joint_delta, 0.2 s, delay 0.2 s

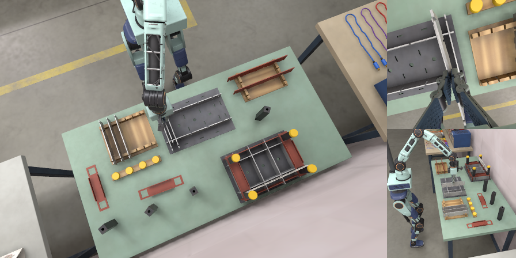R joints -4 33 -24 100 17 50 -27, 518 -124 990, 0 0 -100, -1 -100 0, 3. Torso joints 409. Base. Camera 824 -124 2031, -20 10 -98, 38 92 2

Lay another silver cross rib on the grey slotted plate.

R399528505509521467592497 T501
